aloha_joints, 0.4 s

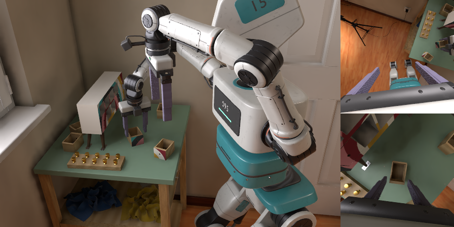R joints -46 118 36 116 93 -76 128, 401 -378 831, 2 -18 -98, -99 -13 0, 74. L joints 152 9 -115 75 -29 99 -123, 371 28 1162, 0 0 -100, 0 -100 0, 128. Torso joints 266. Base. Camera 568 879 1630, -22 -84 -49, -96 27 -4
[2.648, 0.151, -1.999, 1.310, -0.513, 1.721, -2.143, 1.00, -0.810, 2.057, 0.627, 2.025, 1.624, -1.323, 2.232, 0.58, 0.266, 0.000, 0.000, 0.000]

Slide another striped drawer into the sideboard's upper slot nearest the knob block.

[2.649, 0.151, -1.999, 1.311, -0.512, 1.720, -2.143, 1.00, -0.886, 2.071, 0.597, 2.023, 1.565, -1.235, 2.259, 0.58, 0.266, 0.000, 0.000, 0.000]
